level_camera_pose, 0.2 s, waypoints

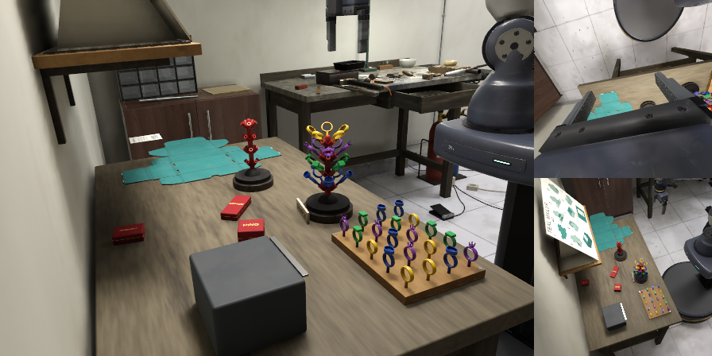R 193 74 1060, 0 100 0, 46 0 -89, 110. Base. Camera 1151, -2 36 93, 100 6 0
R548519515500600500546500411110 B500500500

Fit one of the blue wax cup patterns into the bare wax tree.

R549520511497600500556502417070
